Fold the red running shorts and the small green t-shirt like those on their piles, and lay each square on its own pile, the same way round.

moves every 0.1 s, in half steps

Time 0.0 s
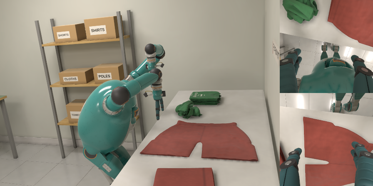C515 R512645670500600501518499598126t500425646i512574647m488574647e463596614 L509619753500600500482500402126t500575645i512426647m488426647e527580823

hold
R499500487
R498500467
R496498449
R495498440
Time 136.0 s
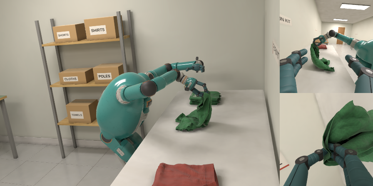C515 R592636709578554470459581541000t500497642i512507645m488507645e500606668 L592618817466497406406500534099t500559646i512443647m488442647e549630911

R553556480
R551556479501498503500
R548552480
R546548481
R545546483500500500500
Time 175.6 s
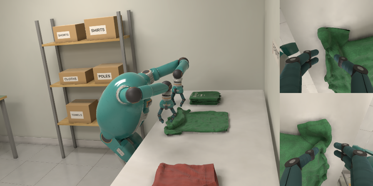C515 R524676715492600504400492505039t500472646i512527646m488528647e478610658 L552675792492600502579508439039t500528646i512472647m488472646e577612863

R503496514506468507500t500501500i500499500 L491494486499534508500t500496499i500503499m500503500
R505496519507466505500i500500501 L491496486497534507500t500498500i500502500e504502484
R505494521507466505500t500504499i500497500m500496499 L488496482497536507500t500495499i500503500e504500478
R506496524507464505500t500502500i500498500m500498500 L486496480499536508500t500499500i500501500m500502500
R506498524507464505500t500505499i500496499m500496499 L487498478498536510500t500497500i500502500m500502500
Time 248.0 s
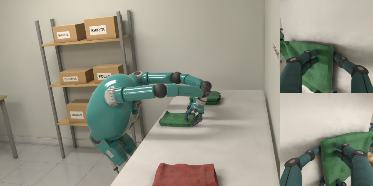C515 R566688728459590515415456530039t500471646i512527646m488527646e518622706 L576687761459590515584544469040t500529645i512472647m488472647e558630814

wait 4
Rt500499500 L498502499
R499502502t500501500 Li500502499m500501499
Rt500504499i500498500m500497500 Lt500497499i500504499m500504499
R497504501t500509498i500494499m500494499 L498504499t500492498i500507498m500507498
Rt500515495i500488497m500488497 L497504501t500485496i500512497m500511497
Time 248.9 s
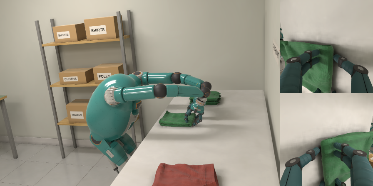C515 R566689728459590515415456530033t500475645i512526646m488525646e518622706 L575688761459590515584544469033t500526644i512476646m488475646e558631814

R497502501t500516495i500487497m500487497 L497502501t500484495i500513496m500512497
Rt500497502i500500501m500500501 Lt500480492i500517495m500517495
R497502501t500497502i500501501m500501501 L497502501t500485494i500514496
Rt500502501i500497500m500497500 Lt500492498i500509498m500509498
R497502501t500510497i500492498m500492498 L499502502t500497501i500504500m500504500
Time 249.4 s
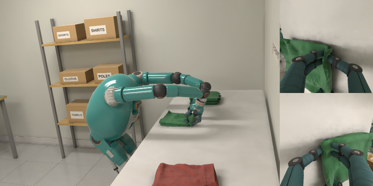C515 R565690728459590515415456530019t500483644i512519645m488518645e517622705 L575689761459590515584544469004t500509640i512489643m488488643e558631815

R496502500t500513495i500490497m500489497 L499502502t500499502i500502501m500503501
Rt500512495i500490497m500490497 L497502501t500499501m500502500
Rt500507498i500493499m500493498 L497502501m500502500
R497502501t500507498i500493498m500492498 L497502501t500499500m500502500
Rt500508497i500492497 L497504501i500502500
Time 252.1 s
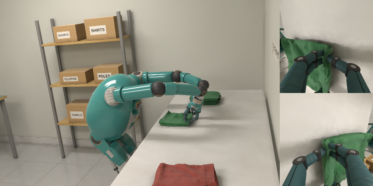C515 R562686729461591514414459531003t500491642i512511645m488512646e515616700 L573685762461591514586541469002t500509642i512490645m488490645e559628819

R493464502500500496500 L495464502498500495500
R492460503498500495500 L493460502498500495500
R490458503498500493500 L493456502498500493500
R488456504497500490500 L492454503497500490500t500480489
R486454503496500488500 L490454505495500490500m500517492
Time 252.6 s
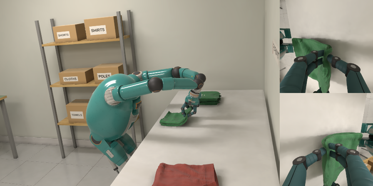C515 R559675730467594512412465531003t500491642i512511645m488512646e510607696 L571674763467594512588535468002t500509643i512490645m488490645e560621824

R486452503494500487500 L487452506494500487500
R485450505494500487500e471450487 L484452507495500485500i500518492
R485450505495500485500 L484450507495500485500
R483448504495500485500 L484450507495500485500
R484446502495500485500 L487446506495500485500
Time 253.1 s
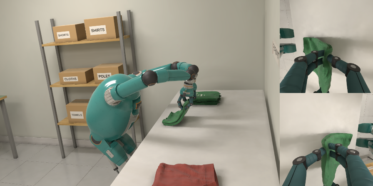C515 R556662731480598507408478533003t500491643i512511645m488512646e503595691 L568661764480598508592521467002t500509643i512491645m488490645e560612832

R487446501495500485500 L487446506495500485500
R489446502494500483500 L490446505493500484500
R490446503494500483500 L492446505493500484500
R490446503494500483500 L492446505494500483500
R490448503494500483500 L492448503494500483500
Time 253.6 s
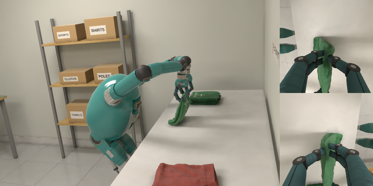C515 R553647732495600502406495534003t500491643i512510645m488512646e494585688 L565646766496600502594505466002t500510643i512491645m488490645e558603837

R493448502494500483500 L493448502494500483500
R496450500493500484500 L495450502496500483500
R496452499493500484500e481488493 L497452501495500485500m500517492
R498454499495500485500e487498489 L500454500495500485500
R503456499497500486500e493502491 L503456499494500487500
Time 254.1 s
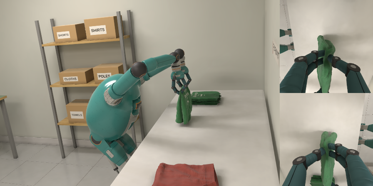C515 R552634732511599496406511533003t500491643i512510645m488511645e488581687 L564633766511599497593489466002t500510643i512491645m488490645e555596840

R505458498496500488500e493496497 L504458500494500487500
R507462498495502490500 L509462499496500488500e488474504
R508464497495502490500 L510464497497500490500
R510466497495500490500t500521488 L510466497497500490500
R510470495497498490500e500500500 L510470497497500490500m500517492
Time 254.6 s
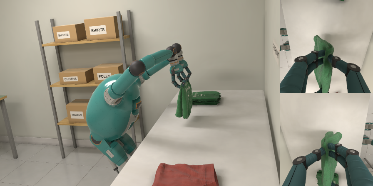C515 R554623731521598492408522533003t500490643i512510645m488511645e486578687 L566623765521598493592478467002t500510643i512491645m488490645e552590840

R510472497497500492500e503506499 L510472497497500490500
R508478495497500492500e503504499 L510478497497500492500
R505488498e500500500 L505486498
hold
R500500500
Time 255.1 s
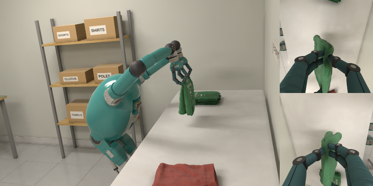C515 R556619730526596491409527532003t500490643i512510645m488511645e487579687 L568618764526596491590473467002t500510643i512491645m488490645e551588840

hold
hold
hold
hold
hold
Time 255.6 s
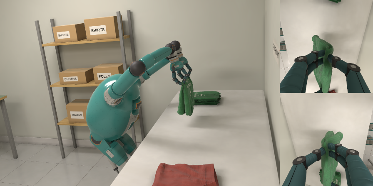C515 R556619730526596491409527532003t500490643i512510645m488511645e487578687 L568618764526596491590473467002t500510643i512491645m488490645e551588840

hold
hold
hold
hold
hold
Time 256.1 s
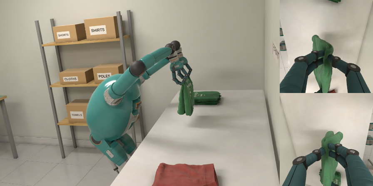C515 R556619730526596491409527532003t500490643i512510645m488511645e487578687 L568618765526596491590473467002t500510643i512491645m488490645e551588840

hold
hold
hold
hold
hold
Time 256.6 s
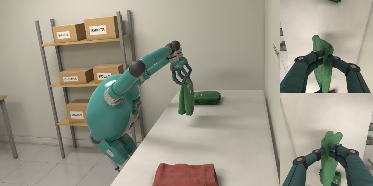C515 R556619730526596491409527532003t500490643i512510645m488511645e487578687 L568618765526596491590473467002t500510643i512491645m488490645e551588840

hold
B501502500
B501505500
B501508500
B500511500
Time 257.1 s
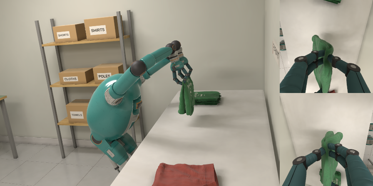C515 R558619732526596491409527532003t500490643i512510645m488511645e488579689 L569618767526596491590473467002t500510643i512491645m488490645e552588841

B500514500
B501517500
B502519500
B502522500
L502500501 B501524501
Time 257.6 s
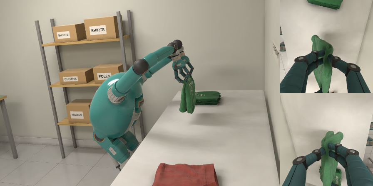C515 R562619742526596491409527532003t500490643i512510645m488511645e492579697 L574618776526596491590473467002t500510643i512491645m488490645e556588850

B501527501
B502529500
B502531500
B502532500
B502534500
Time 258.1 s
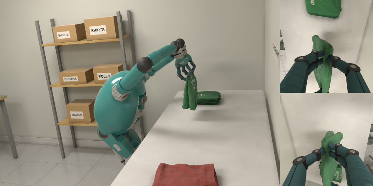C515 R568619757526596491409527532003t500490643i512510645m488511645e498579712 L580618791526596491590473467002t500510643i512491645m488490645e562588865

B503535500
B503537501
B502538501
B502539500
B503539500
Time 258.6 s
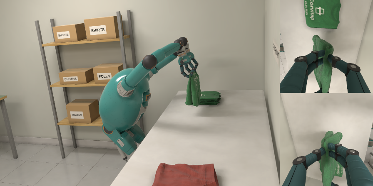C515 R576619776526596491409527532003t500490643i512510645m488511645e506579731 L588618810526596491591473467002t500510643i512491645m488490645e570588883

B503540500
B502540500
B502540500
B503540501
B503539501
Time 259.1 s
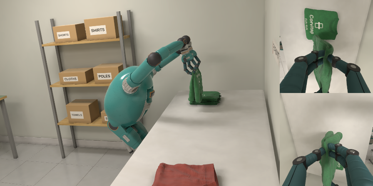C515 R585619796526596491409527532003t500490643i512510645m488511645e515578751 L597618830526596491591473468002t500510643i512491645m488490645e579588903

B503539500
B502538500
B502536500
B502535500
B502534500
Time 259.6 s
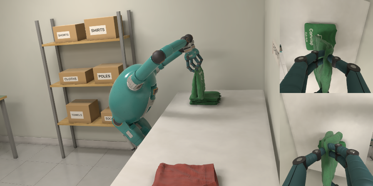C515 R593619814526596491409527532003t500490643i512510645m488511645e523578769 L605618848526596491591473468002t500510643i512491645m488490645e587588922

B502532501
B502530501
B502528500
B502526500
B502523500
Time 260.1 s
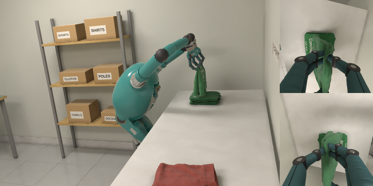C515 R600619829526596491409527532003t500490643i512510645m488511645e530578784 L611618863526596491591473468002t500510643i512491645m488490645e593588937

B501521500
B501518500
B501516500
B501513500
B501510500
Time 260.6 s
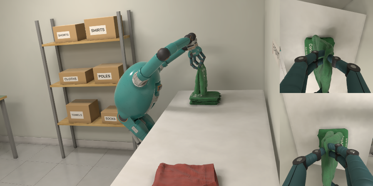C515 R603619837526596491409527532003t500490643i512510645m488511645e534578793 L615618871526596491591473468002t500510643i512491645m488490645e597588946

B500507500
B500504500
hold
hold
hold
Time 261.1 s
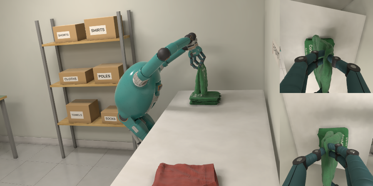C515 R604619838526596491409527532003t500490643i512510645m488511645e534578794 L615618872526596491591473468002t500510643i512491645m488490645e598588947

hold
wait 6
R508500497 L508500497
R514500492499500497500 L514500492499500497500
R519500490498500495500 L519500490500500496500
R520500488 L521500489498500495500
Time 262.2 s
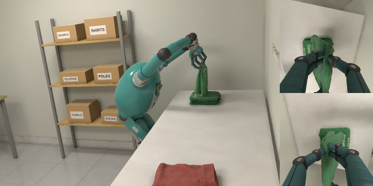C515 R606619837527596490410529531003t500490643i512510645m488511645e535579795 L618618871527596491590471468002t500510643i512491645m488490645e598588946

R522500487500500496500 L522500487498500495500
R524500488498500495500 L524500488498500495500
R527500487498500493500 L527500487498500495500
R527500485498500493500 L527500487498500495500
R530502484498502493500 L529500486498500493500
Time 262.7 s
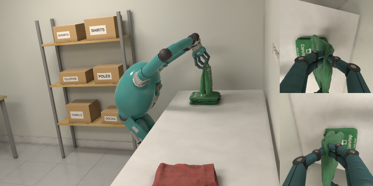C515 R613619833532594489411534531003t500490643i512510645m488511645e537580795 L625618867531594489589467468002t500510643i512491645m488490645e598589943

R532502484498502493500 L532500484497500492500
R532502484497500492500 L532502484497500492500
R532500484497500492500 L534502485498500493500
R534502485498500493500 L534502483498502493500
R537502482498500493500 L537502482497502492500
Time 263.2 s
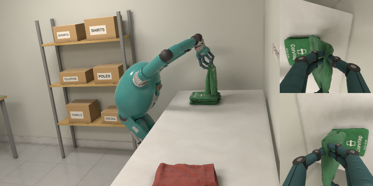C515 R622619829538592487414540531003t500490643i512510644m488511645e539582796 L634618863537592487586461469002t500510643i512491645m488490645e599590939

R540502481497500492500 L539502483497500492500
R541502482497500492500 L541502482497500492500
R546504481498500493500 L547502480497500492500
R549504478498500493500 L549504478498500493500
R549506478497500492500 L551506479498500493500m500517492
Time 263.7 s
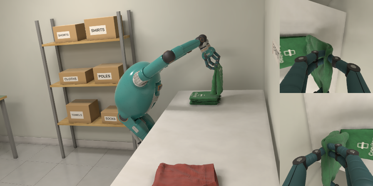C515 R634620823543589485416546530003t500490643i512510644m488511645e544585799 L646619857543589485584455470002t500510643i512491645m488490645e599592933

R547508480 L548506480497500492500
R541508484498500493500 L541508484497500492500
R530510488497500492500 L530510488498500493500
R516516493498500493500e501500498 L518514492498500495500
R503522497498500495500e494500489 L503520497498500495500
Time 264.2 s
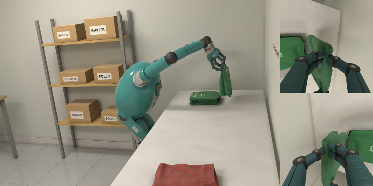C515 R643623819548586483419550529003t500490643i512510644m488511645e548588801 L655622853547586483581450470002t500510643i512491645m488490645e599595928

R493530502498500495500 L495532502498500495500
R490538505 L490540505
R485536505 L484538507499500497500
R483528506501500498500 L481528505
R478524507 L479524509
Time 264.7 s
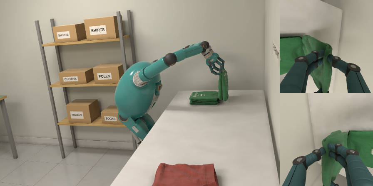C515 R640631821550585482420553528003t500490643i512510644m488511645e545590796 L653630854550585482579447471002t500510643i512491645m488490645e602598934

R476520506 L477520508
R476518508498500499500 L475518510
R473516509 L473516509498500499500
R472512511 L472514511
R472510511501500498500 L472512511
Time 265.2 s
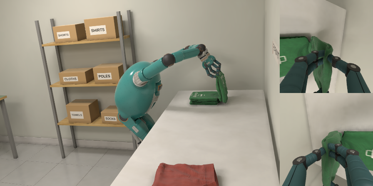C515 R633636823551584482420554528003t500490643i512510644m488511645e542590792 L646635857551584482579446472002t500510643i512491645m488490645e603600940

R473508509 L470508510
R473506509 L473506509e496488516
R475504510 L475504510e497490514
R477504508 L477502510
R486502503 L485502505500500500500
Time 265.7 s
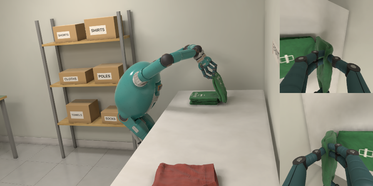C515 R627638825551584482421554528003t500490643i512510644m488511645e538589789 L639637859551584481579446472002t500510643i512491645m488490645e603598944

hold
hold
hold
hold
hold
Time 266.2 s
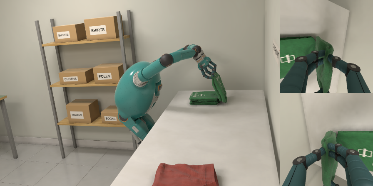C515 R626638825551584482421554528003t500490643i512510644m488511645e538589789 L638637859551584482579446472002t500510643i512491645m488490645e603598944

R499500502
hold
R499498502
hold
hold
